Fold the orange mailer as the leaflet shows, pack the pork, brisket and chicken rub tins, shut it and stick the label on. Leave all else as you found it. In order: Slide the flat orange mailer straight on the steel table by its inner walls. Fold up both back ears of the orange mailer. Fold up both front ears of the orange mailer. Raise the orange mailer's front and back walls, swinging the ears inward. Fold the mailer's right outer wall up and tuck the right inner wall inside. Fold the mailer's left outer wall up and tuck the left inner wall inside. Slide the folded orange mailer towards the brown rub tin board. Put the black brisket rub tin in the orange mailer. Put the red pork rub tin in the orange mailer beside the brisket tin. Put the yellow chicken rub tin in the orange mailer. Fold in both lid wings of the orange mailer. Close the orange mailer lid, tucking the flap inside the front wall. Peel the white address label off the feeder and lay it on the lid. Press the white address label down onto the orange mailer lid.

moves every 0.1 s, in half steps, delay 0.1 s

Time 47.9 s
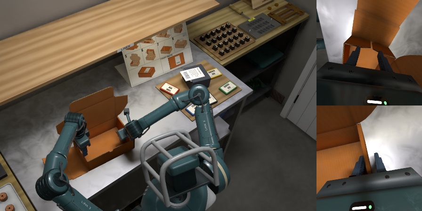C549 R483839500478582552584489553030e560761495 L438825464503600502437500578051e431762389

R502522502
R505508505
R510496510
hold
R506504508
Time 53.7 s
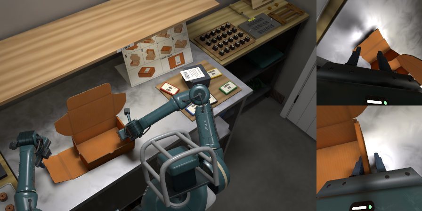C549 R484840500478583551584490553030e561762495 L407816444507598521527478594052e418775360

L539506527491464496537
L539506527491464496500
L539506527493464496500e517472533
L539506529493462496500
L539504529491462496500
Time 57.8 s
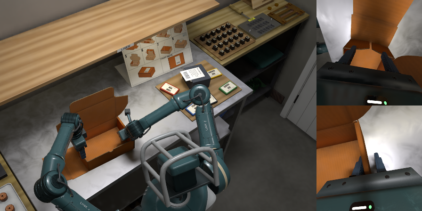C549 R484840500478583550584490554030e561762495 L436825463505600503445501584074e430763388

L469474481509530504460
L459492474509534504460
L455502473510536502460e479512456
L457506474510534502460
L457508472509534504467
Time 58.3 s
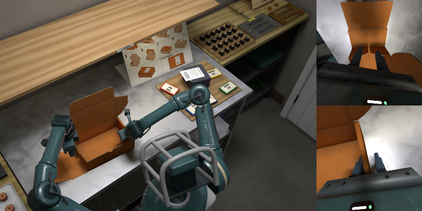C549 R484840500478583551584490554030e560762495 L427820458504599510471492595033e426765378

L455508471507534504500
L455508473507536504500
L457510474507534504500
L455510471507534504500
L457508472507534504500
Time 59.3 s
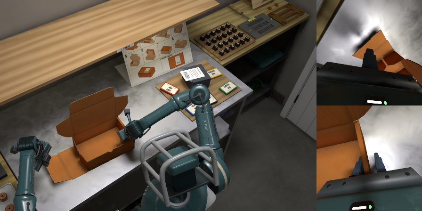C549 R484840500478583551584490554030e560762495 L404824443509597523536475590000e416779358

L483544492507534504500
L496548499509536504500
L503552503509536504500
L505552505508534502500
L505542505506530501500
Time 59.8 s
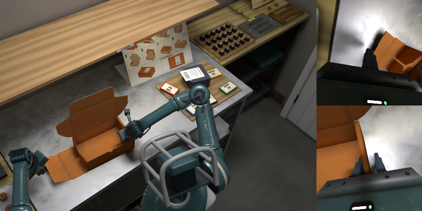C549 R484840500478583551584490554030e560762495 L401835440514595527564470570000e414787354

L503528503506522501500
L502516502504512501500
hold
hold
hold
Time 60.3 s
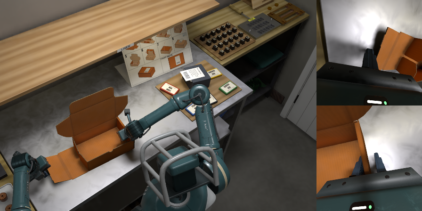C549 R484840500478583551584490554030e560762495 L402841441518594529576468557000e413790354

L516496510504498499500e503492497
L536488521509498498500
L552466532510498500500
L568446544510498502500
L565434548506498510500
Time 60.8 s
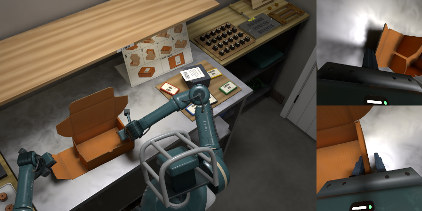C549 R484840500478583551584490554030e560762495 L410835445517592535575465556000e414788353

L555434539502500517510
L557438539503500521507e518446531
L558448542503500523523e521444535
L558464542501500523500e523448542
L556478541501500523533
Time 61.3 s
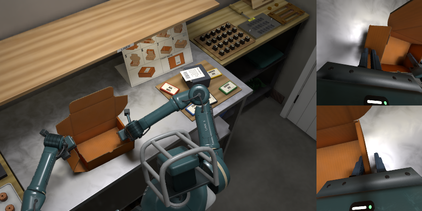C549 R484840500478583551584489553030e560761495 L426819456500593537580478556014e418776361

L553490545500500527500
L549500546499500531531
L535522537499500524500
L521542527500500516523
L505554513502500509500e503500523
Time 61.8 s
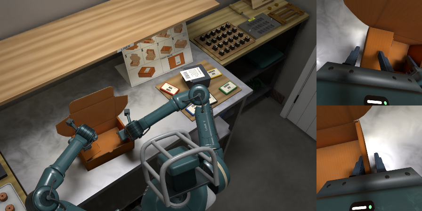C549 R484840500478583551584489553030e560762495 L438820467477590537583498556059e425764375

L493558505502502502488e493510511
L482562498498500502500
L478560497497498503468
L484542496500498508500
L489524493505498515481
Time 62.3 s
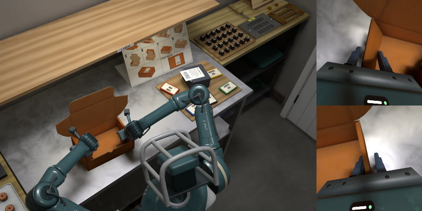C549 R484840500478583551584489553030e560761495 L436835467472589537582502557045e424767380

L490512492506498520500
L487510487504496519500
L488508489499496512500
L491506494497498505500
hold
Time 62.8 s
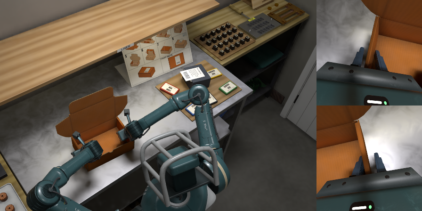C549 R484840500478583551584489553030e560761495 L434837466460582541581510558031e425766380

hold
hold
hold
hold
hold
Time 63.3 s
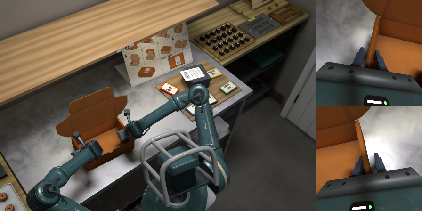C549 R484840500478583551584489553030e560761495 L434837465460582541581510558031e425766380

hold
hold
hold
L495520497
L495534497
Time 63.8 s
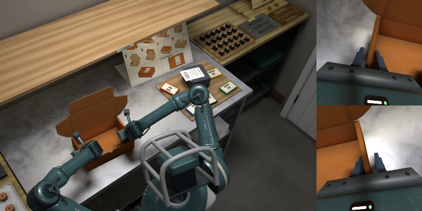C549 R484840500478583551584489553030e560761495 L434837465460582541581510558031e425766380

L495534495
R500512502 L493528494
L487510493e501498494
L483496492
L483498492
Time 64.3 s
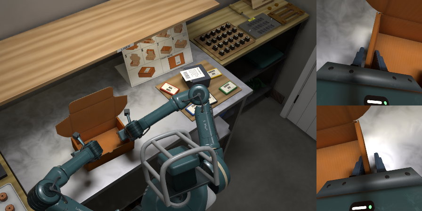C549 R484840500478583551584489553030e560761495 L434838465460583538580511558031e425766381

L486506497
L492516500
L492526498
L492542498e486526509
L492554498e479540512
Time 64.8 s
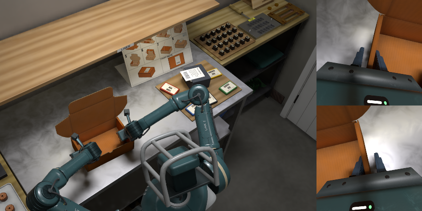C549 R484840500479583551584489553030e559761495 L433838464460582540580511558031e425766379

L492556498e483536513
R500512502 L492548498
R500502500 L494520501
R500494498502498500500 L495494505
R496494499495498503500 L498490510504500501500
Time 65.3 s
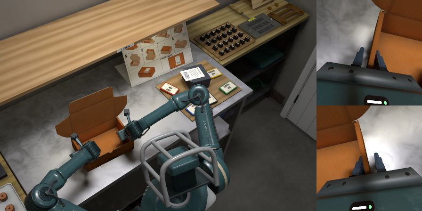C549 R484839499479583551584489553030e559761495 L433839464463585537581510558030e423769379

R490496498487496505500 L499494514502502490500
R488498499481496504500 L501500513500502484500
R488498497481498504500 L504498509500502484500
R494500499489498502500 L503498505500502490500
R498500500 L502500502500502498497
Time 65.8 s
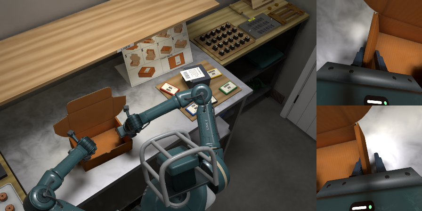C549 R482839499475589538583499556030e563764498 L434838466474589537582501557031e421772379

L502500502500500500496
L500500500500500500500
L500500500500500500503
hold
hold
